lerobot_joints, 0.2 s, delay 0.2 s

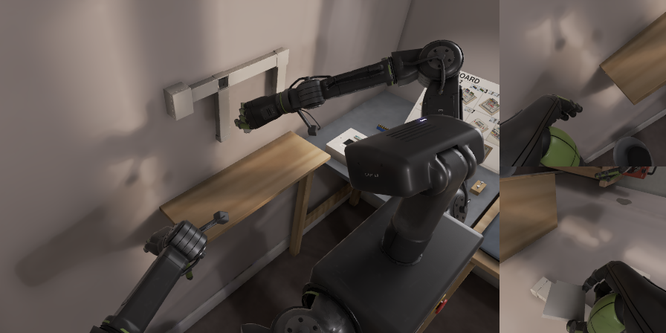R joints 146 35 -147 108 76 -9 -26, 591 -152 1159, 88 -14 -45, 5 98 -21, 27, tips 15 19 125, 16 76 125, 6 45 63, -10 43 56, -22 42 51. L joints 91 67 -88 134 -122 78 -110, 420 228 997, 0 0 -100, -100 0 0, 96, tips 15 12 123, 21 -106 124, 4 -106 125, -13 -107 122, -28 -104 102. Torso joints 422. Base. Camera -69 434 1769, 54 -50 -68, -67 -74 1
{"right_j1.pos": 145.5, "right_j2.pos": 35.2, "right_j3.pos": -146.7, "right_j4.pos": 107.6, "right_j5.pos": 75.5, "right_j6.pos": -8.9, "right_j7.pos": -25.8, "right_grip.pos": 28, "right_thumb_x.pos": 15.3, "right_thumb_y.pos": 18.7, "right_thumb_z.pos": 124.6, "right_index_x.pos": 15.6, "right_index_y.pos": 76.1, "right_index_z.pos": 125.4, "right_middle_x.pos": 6.3, "right_middle_y.pos": 44.5, "right_middle_z.pos": 62.6, "right_ring_x.pos": -10.1, "right_ring_y.pos": 42.8, "right_ring_z.pos": 55.8, "right_little_x.pos": -21.8, "right_little_y.pos": 41.5, "right_little_z.pos": 51.3, "left_j1.pos": 91.0, "left_j2.pos": 67.2, "left_j3.pos": -88.1, "left_j4.pos": 134.3, "left_j5.pos": -122.3, "left_j6.pos": 77.9, "left_j7.pos": -109.7, "left_grip.pos": 100, "left_thumb_x.pos": 15.1, "left_thumb_y.pos": 12.0, "left_thumb_z.pos": 123.1, "left_index_x.pos": 21.1, "left_index_y.pos": -105.6, "left_index_z.pos": 124.2, "left_middle_x.pos": 3.9, "left_middle_y.pos": -106.2, "left_middle_z.pos": 125.3, "left_ring_x.pos": -12.6, "left_ring_y.pos": -106.9, "left_ring_z.pos": 121.5, "left_little_x.pos": -28.1, "left_little_y.pos": -104.4, "left_little_z.pos": 102.2, "t1.pos": 422.5, "forward.pos": 0.0, "left.pos": 0.0, "turn_left.pos": 0.0}

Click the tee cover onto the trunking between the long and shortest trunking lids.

{"right_j1.pos": 144.2, "right_j2.pos": 34.1, "right_j3.pos": -138.7, "right_j4.pos": 105.5, "right_j5.pos": 90.1, "right_j6.pos": -21.8, "right_j7.pos": -54.6, "right_grip.pos": 12, "right_thumb_x.pos": 16.4, "right_thumb_y.pos": 39.5, "right_thumb_z.pos": 120.5, "right_index_x.pos": 17.1, "right_index_y.pos": 56.0, "right_index_z.pos": 121.2, "right_middle_x.pos": 6.3, "right_middle_y.pos": 44.6, "right_middle_z.pos": 62.6, "right_ring_x.pos": -10.3, "right_ring_y.pos": 43.0, "right_ring_z.pos": 55.4, "right_little_x.pos": -21.3, "right_little_y.pos": 41.0, "right_little_z.pos": 51.8, "left_j1.pos": 91.0, "left_j2.pos": 67.2, "left_j3.pos": -88.1, "left_j4.pos": 134.2, "left_j5.pos": -122.3, "left_j6.pos": 77.9, "left_j7.pos": -109.7, "left_grip.pos": 100, "left_thumb_x.pos": 15.1, "left_thumb_y.pos": 12.0, "left_thumb_z.pos": 123.1, "left_index_x.pos": 21.1, "left_index_y.pos": -105.6, "left_index_z.pos": 124.2, "left_middle_x.pos": 3.9, "left_middle_y.pos": -106.2, "left_middle_z.pos": 125.3, "left_ring_x.pos": -12.6, "left_ring_y.pos": -106.9, "left_ring_z.pos": 121.5, "left_little_x.pos": -28.1, "left_little_y.pos": -104.4, "left_little_z.pos": 102.2, "t1.pos": 422.5, "forward.pos": 0.0, "left.pos": -0.1, "turn_left.pos": 0.0}
